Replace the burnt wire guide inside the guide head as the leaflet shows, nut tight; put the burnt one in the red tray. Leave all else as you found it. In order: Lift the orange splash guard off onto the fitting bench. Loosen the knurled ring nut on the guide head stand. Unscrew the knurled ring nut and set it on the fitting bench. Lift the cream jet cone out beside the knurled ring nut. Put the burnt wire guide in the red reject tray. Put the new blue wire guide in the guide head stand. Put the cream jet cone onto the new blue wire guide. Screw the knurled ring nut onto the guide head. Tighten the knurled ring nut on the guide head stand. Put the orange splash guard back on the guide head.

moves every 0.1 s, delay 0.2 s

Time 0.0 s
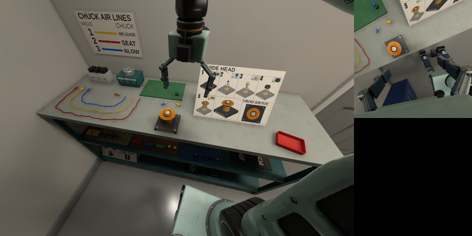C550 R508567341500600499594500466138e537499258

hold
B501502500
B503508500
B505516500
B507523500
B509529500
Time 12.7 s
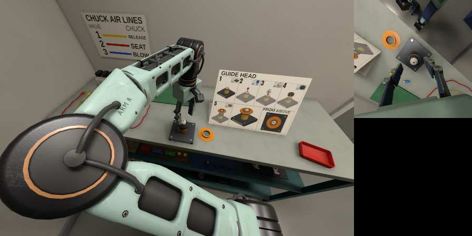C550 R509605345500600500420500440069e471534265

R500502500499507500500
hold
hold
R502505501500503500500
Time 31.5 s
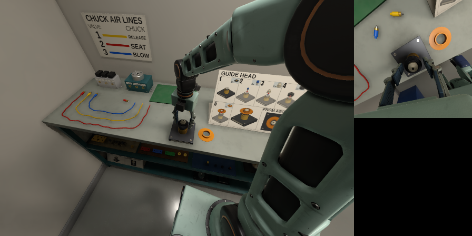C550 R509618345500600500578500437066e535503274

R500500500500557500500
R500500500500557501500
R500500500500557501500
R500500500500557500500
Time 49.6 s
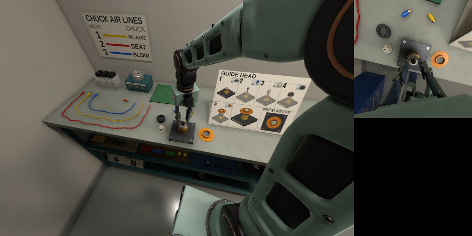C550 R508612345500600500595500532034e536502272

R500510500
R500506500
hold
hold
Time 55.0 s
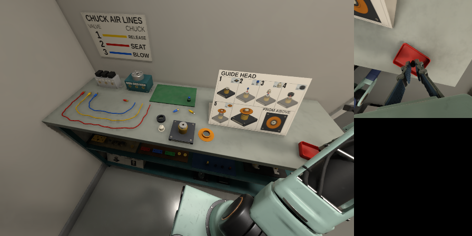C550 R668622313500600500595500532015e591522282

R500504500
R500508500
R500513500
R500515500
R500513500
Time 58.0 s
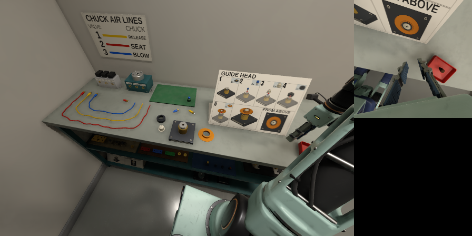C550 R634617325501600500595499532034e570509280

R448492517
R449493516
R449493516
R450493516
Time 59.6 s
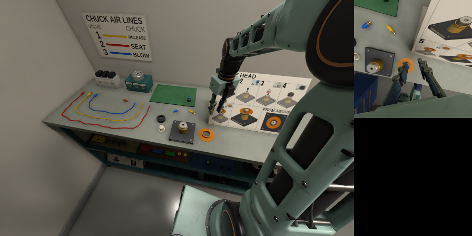C550 R546608359501600499595499532034e543503277

R468508541e487519536
R472510544
R478512547
R482513548
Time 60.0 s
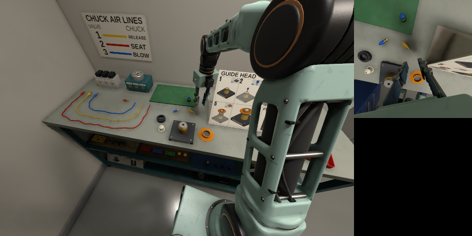C550 R531610376501600499595499532034e538510291

R486514549
R489515547
R492515541
R494512532
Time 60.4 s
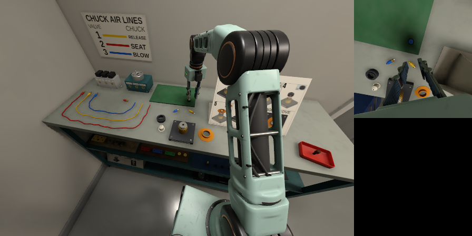C550 R524616397501600499595500531034e534524310

R496509522
R498508514
R500504507
hold
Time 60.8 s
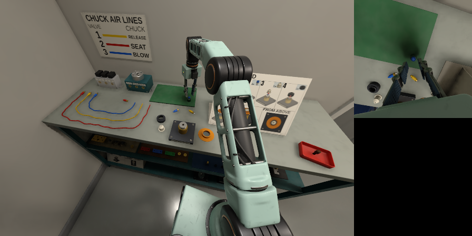C550 R521621409501600499595500532034e531540322

hold
R500500500
R500501500
R500505500
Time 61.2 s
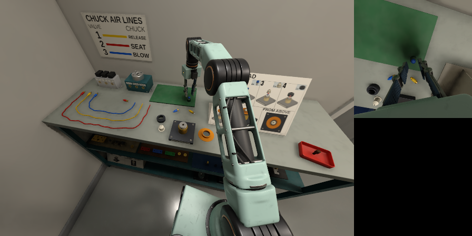C550 R521622410500600500595500532034e531542324

R501509500
R501513500
R501513500
R500510500
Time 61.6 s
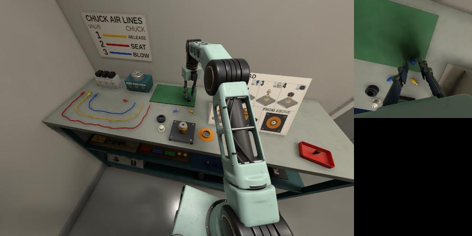C550 R521625410500600500595500532034e531542324

R500506500
R500503500
hold
hold
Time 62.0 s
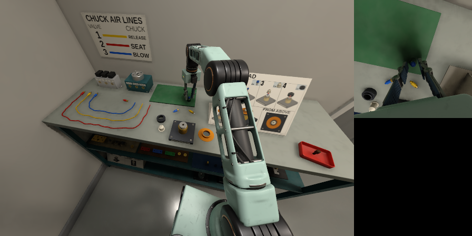C550 R521628410500600500595500532034e532543324

R500500500500500501466
hold
R500500500500500500500
hold
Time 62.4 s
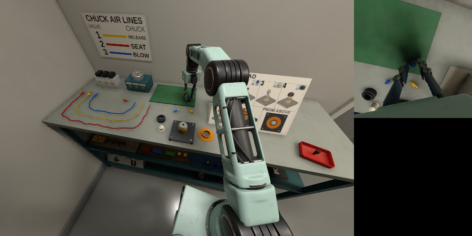C550 R521629410500600500595500532020e532543324

hold
hold
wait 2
R500496500
R500492500
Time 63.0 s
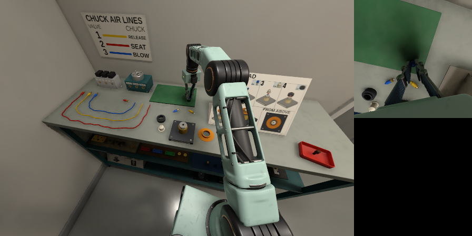C550 R521629410500600500595500532014e532543324

R500486500
R500480498
R498474493
R497471485
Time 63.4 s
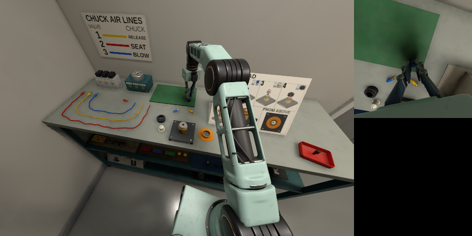C550 R521624410500600500595500532014e532542324

R494473472
R492476460
R491481453
R491486451
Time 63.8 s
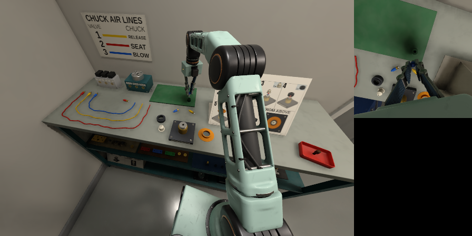C550 R519612399500600501595500532014e532527312

R490491451
R490494450
R490496450
R490498450
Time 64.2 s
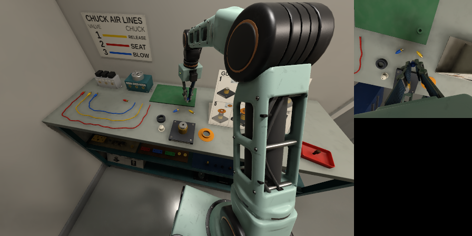C550 R515607380500600501595500532014e532515298

R490500450
R491502453
R492504460
R494506469
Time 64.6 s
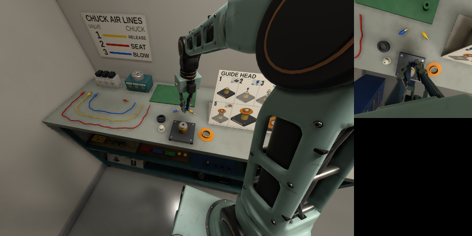C550 R511607358500600501595500532014e533505281

R496508479
R497508488
R498504495
hold
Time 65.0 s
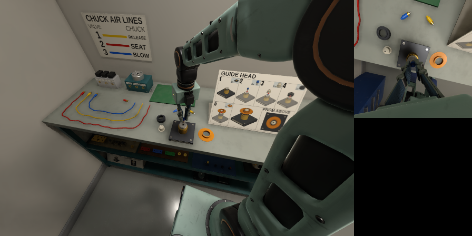C550 R508610346500600500595500532014e534502271

hold
hold
hold
R501502500
R501504501
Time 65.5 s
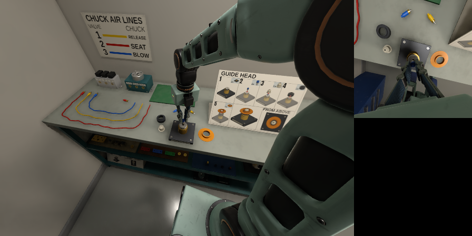C550 R508610345500600500595500532014e534502270

R501505501
R500505500
R500505500
R500505500
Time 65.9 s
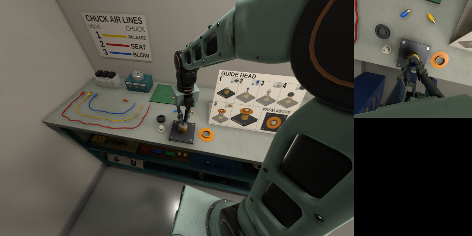C550 R508612346500600500595500532014e534502271

R500506500
R500506500
R500505500
R500505500
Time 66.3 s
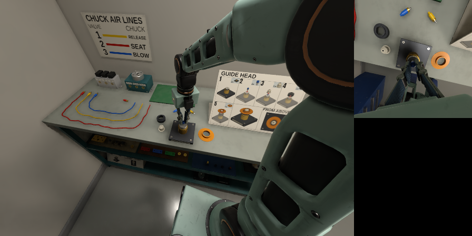C550 R508614345500600500595500532014e534502272

R500505500
R500504500
R500503501
hold
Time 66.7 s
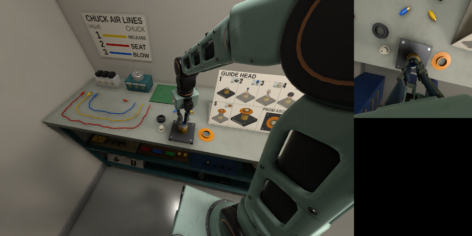C550 R508616346500600500595500532014e533502273

hold
R500502500
R500501500500500500519
hold
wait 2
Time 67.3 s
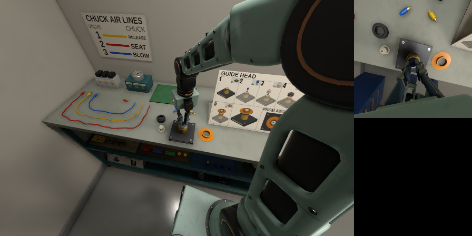C550 R508616345500600500595500532017e533502273

hold
hold
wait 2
R500496501
R500492500
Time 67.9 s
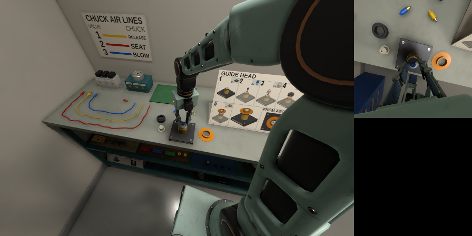C550 R508616345500600500595500532034e533502273

R500487500
R499483500500500500512
R491482502
R481484503
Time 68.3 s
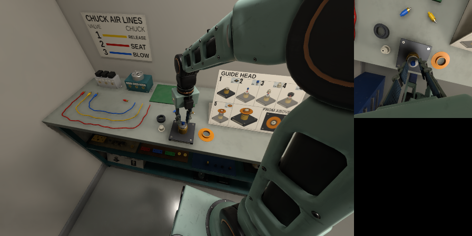C550 R508613345500600500595500532034e534502272

R470492506
R462499508
R459508508
R461514507
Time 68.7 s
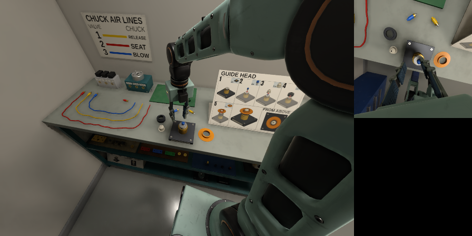C550 R500606347500600500595500532046e532502272

R466522507
R472527506e482511517
R482528503
R490525501
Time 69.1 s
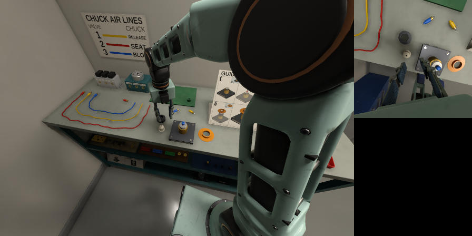C550 R482614351501600499595500532046e523508284

R497518501
R499512500
R499506500
hold
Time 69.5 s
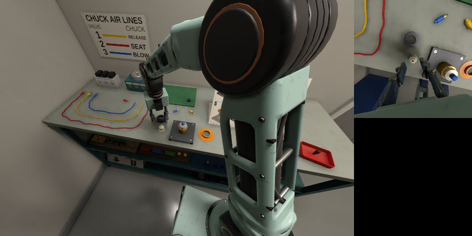C550 R478623351500600500595500532046e520510287

hold
hold
R501507500
R501514500
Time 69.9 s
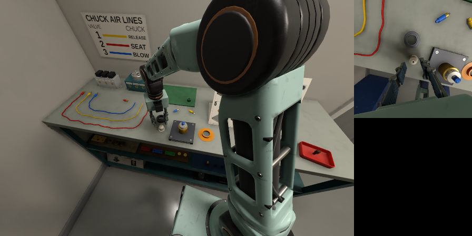C550 R478624351500600500595500532046e520511287

R500518500
R500519500
R500515500
R500509500
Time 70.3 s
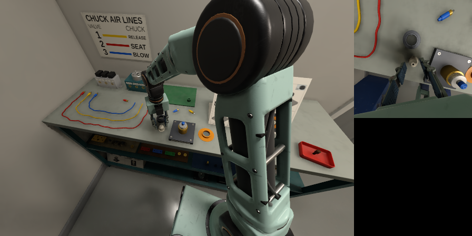C550 R478631351500600500595500532046e519512289

hold
hold
R500500500500499500467
R500500500
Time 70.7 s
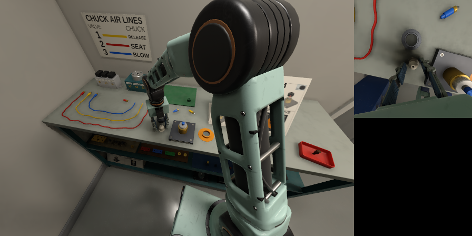C550 R478634351500600500595500532046e518513291

hold
hold
hold
hold
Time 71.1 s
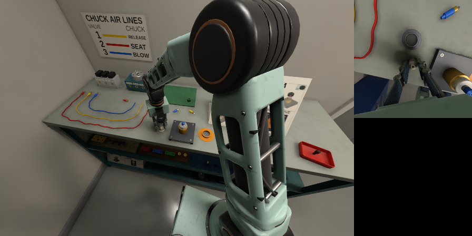C550 R478634351500600500595500532027e518513291

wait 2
R500498500
R500495500
R500491500
R500488500
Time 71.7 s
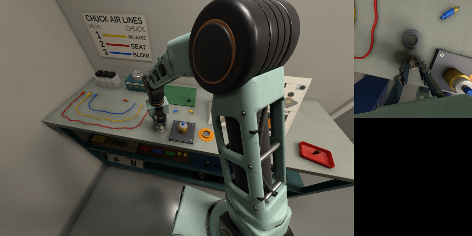C550 R478634351500600500595500532027e518513291

R501481500
R503474499
R509467498
R516462497
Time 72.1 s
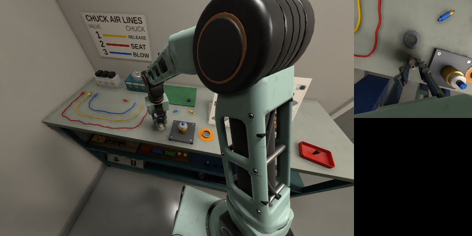C550 R478628351500600500595500532027e520511289

R525462495
R533467493
R540477492
R544486491
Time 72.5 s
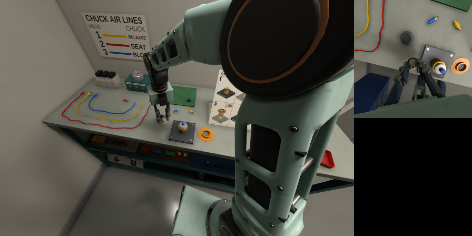C550 R485612350500600500595500532027e526506280

R539496492
R530504494
R519508497
R510509498
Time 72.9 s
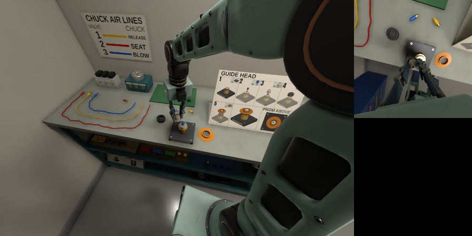C550 R504606346499600500595501532027e534501270

R504506499
hold
hold
hold
